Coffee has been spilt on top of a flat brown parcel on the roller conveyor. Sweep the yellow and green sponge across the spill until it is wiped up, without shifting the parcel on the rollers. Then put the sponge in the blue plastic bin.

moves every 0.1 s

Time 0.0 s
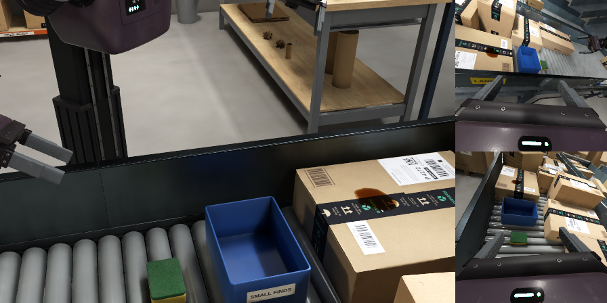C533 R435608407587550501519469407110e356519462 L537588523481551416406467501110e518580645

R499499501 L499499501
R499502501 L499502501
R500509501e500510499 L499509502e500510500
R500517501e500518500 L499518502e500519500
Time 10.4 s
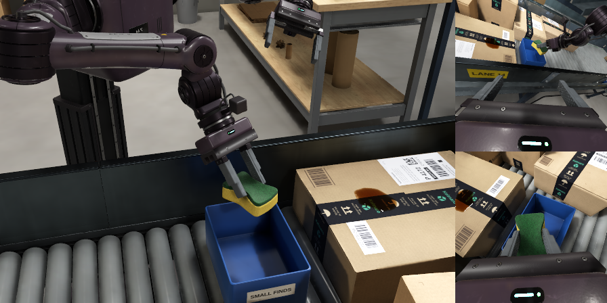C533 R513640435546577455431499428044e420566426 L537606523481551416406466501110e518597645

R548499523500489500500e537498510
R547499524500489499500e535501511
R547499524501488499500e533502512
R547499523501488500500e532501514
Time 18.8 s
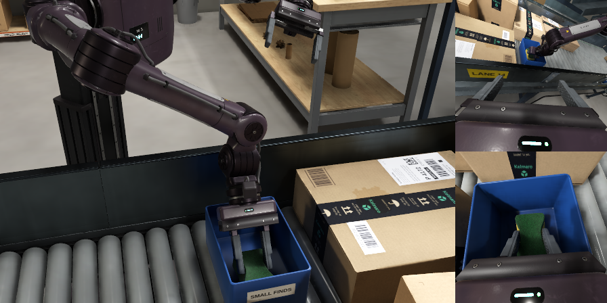C533 R512676415514577437402500478044e448575436 L537606523481551416406466501110e518596645

R500509500
hold
hold
hold
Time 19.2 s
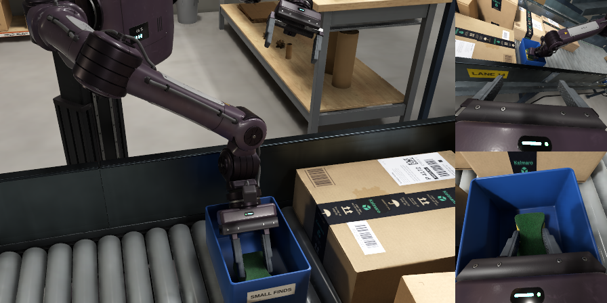C533 R512677415514576437403500478044e448577436 L537606523481551416406466501110e518596645

R499500500500500500538
R499500500
hold
hold
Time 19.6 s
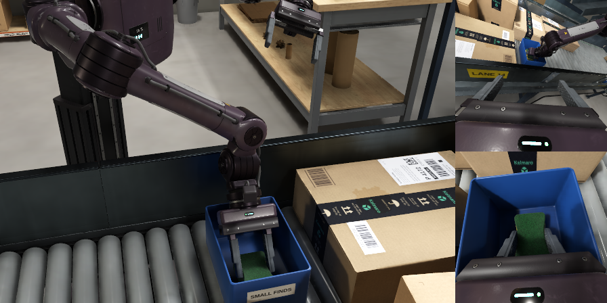C533 R512677415514576437403500478059e448577436 L537606523481551416406466501110e518597645

hold
hold
hold
hold
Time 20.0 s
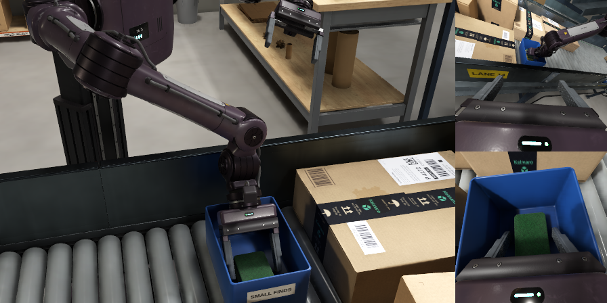C533 R512677415514577437403500478082e448577436 L537606523481551416406466501110e518597645

R499497500
R498489501
R498478502
R498468504
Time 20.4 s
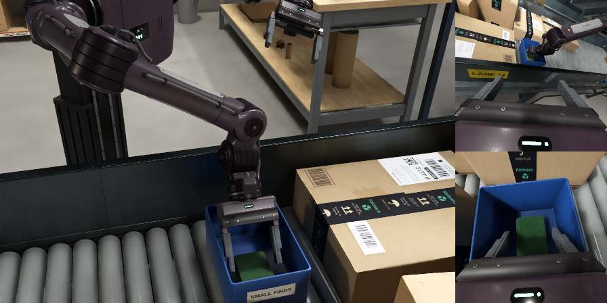C533 R512671416514576437403500478082e447574436 L537606523481551416406466501110e518597645

R498462505
R497458507
R497455510e496475502
R496456513e500466508
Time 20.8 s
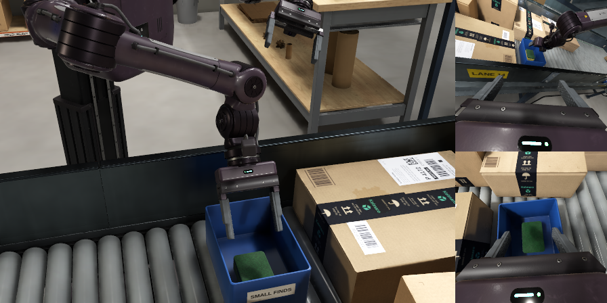C533 R511652419515577437403500477082e444565435 L537606523481551416406466501110e518597645

R495458516e502460513
R495462517e503460516
R495468516e503464518
R495476513e502471516
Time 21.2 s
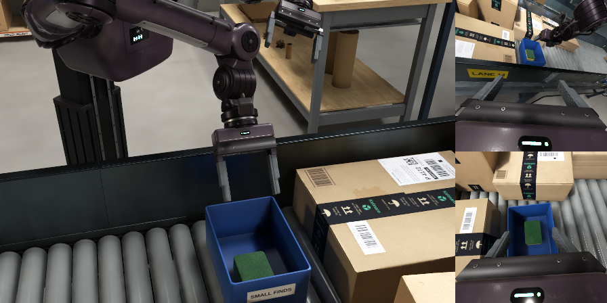C533 R510637427515576437403500478082e444548441 L537606523481550416406466501110e518597645

R496482509e501479513
R497490504e501489508
hold
hold
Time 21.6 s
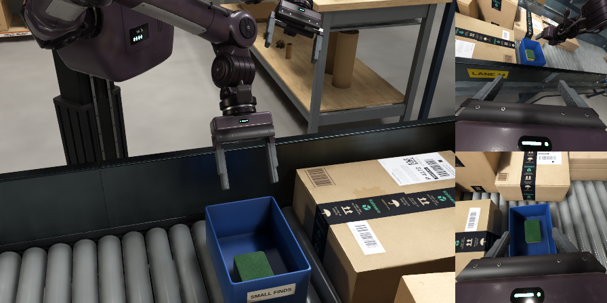C533 R509634428514576437403500478082e443542445 L537606523481551416406466501110e518597645

R499500500
hold
hold
hold
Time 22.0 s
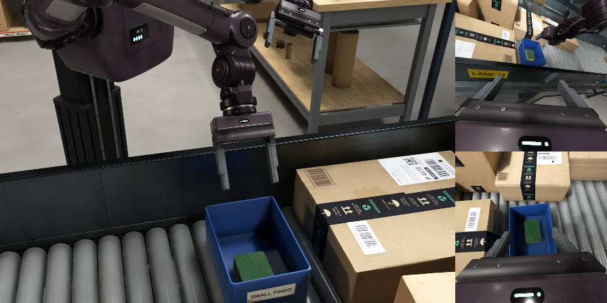C533 R509634429514577437403500478082e444542445 L537606523481550416406466501110e518597645

hold
hold
hold
hold
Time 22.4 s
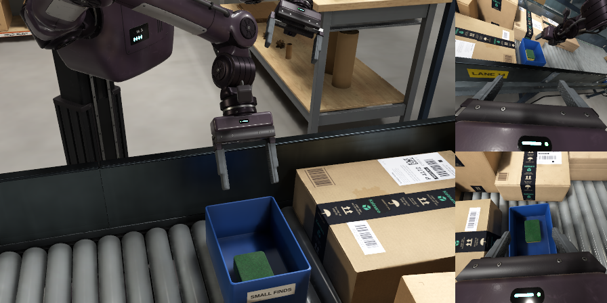C533 R509634428514577437403500478082e444542445 L537606523481551416406466501110e518597645

hold
hold
hold
hold
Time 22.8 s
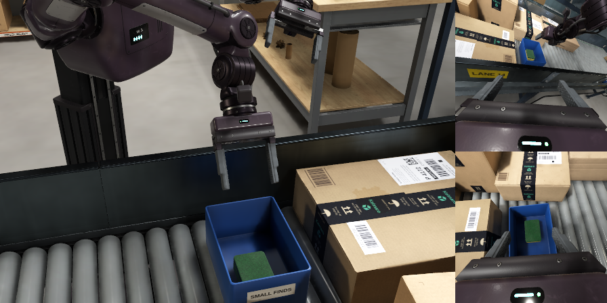C533 R509634428514577437403500478082e444542445 L537606523481551416406466501110e518597645

hold
hold
hold
hold
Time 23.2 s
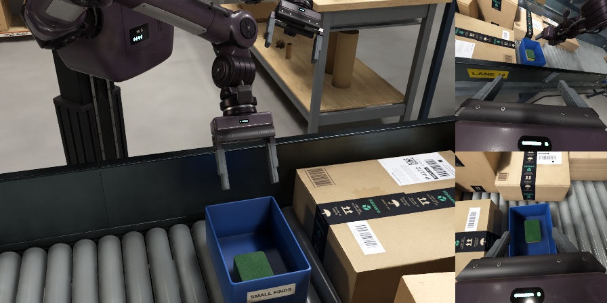C533 R509634428514577437403500478082e444542445 L537606523481551416406466501110e518597645

done
